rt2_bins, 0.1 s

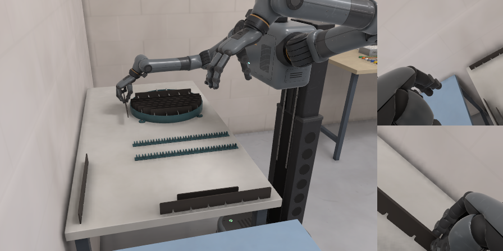R 637 -472 85, 2 1 -100, 100 -5 2, 0, tips 17 40 123, 24 55 125, 6 54 124, -13 42 57. L 469 415 454, 0 1 -100, -100 -9 -1, 96, tips 17 13 122, 29 -106 123, 6 -107 125, -18 -107 121. Base. Camera 850 1177 725, -29 -85 -44, -94 33 0

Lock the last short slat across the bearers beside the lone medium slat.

0 127 128 135 128 126 128 255 128 128 128 128 128 128 128 128 128 128 128 128 128 128 128 128 128 128 0 128 128 128 128 128 128 128 128 128 128 128 128 128 128 128
